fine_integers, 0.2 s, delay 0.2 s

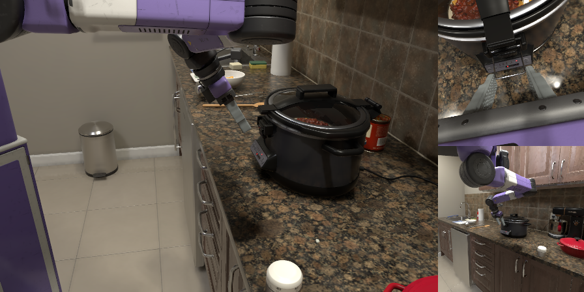R 423 508 160, 37 37 -85, 71 -71 0, 53. Camera 891 -286 534, -51 74 -43, 82 57 1
42305,50769,16032,-26212,-10878,-7396,5317

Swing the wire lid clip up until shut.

44118,52633,19860,-26623,-11058,-6548,4276
